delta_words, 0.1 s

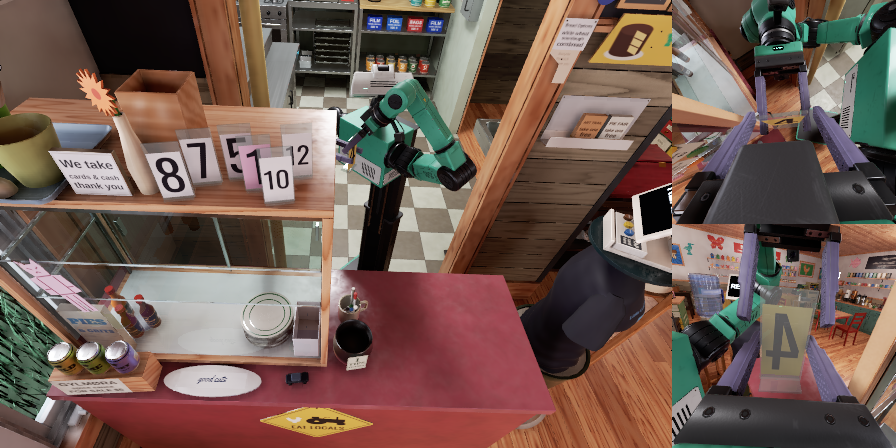R 83 653 957, 86 2 -51, -51 0 -86, 59. L 77 611 962, -49 83 29, 51 0 86, 80. Camera 2107, 3 71 70, 100 -4 0

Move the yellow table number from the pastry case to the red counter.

R right 0 close 10 L down 1 close 40
